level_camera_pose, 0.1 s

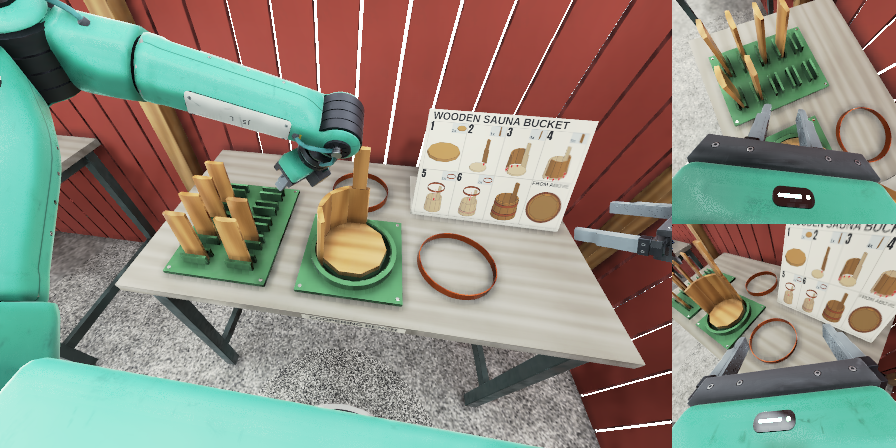R 449 325 302, -44 54 72, 85 1 52, 110. L -99 355 449, -50 78 38, 66 6 75, 38. Base. Camera 1390, 0 74 67, 100 0 0
R612581325456554572585501552110 L475589362450578538566506575038 B500500500

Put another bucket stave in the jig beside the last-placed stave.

L468590363444578529552506585038
